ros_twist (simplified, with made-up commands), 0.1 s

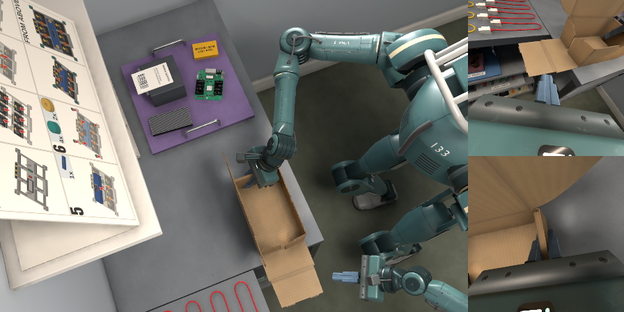R 560 -100 850, 48 2 -87, 4 -100 0, 9. L 415 240 872, 76 -37 -54, -44 -90 0, 0. Base. Camera 688 388 2301, -7 -37 -93, -95 30 -4

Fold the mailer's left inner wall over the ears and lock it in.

right_twist: {linear: {x: 0.000, y: 0.000, z: 0.000}, angular: {x: 0.00, y: 0.00, z: 0.00}}
right_gripper: {position: 0.007}
left_twist: {linear: {x: -0.007, y: 0.017, z: -0.029}, angular: {x: -0.02, y: -0.08, z: -0.08}}
left_gripper: {position: 0.000}
cmd_vel: {linear: {x: 0.000, y: 0.000}, angular: {z: 0.00}}
